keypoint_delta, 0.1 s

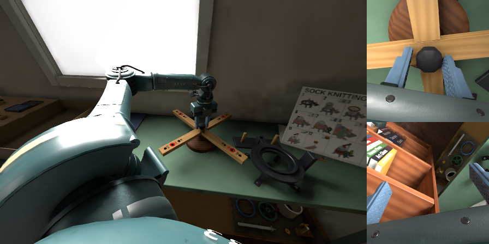R 449 74 -65, 0 100 0, -61 0 79, 110. L 90 365 476, 0 100 -1, 95 0 31, 42. Base. Head 52 36. Camera 479, 0 59 81, 100 0 0

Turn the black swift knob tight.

R500500500 L501500500481500527515500473
